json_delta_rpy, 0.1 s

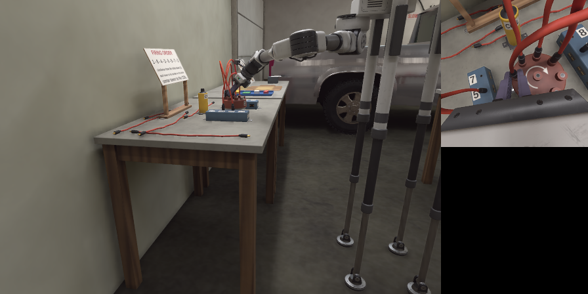R 791 -26 919, 67 -13 -73, -20 -98 0, 14. Base. Camera 450 1411 1102, 26 -92 -31, -96 -26 -3

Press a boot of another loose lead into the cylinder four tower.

{"arm": {"position": {"x": -0.1, "y": 0.3, "z": -2.4}, "grip": 0.00}}
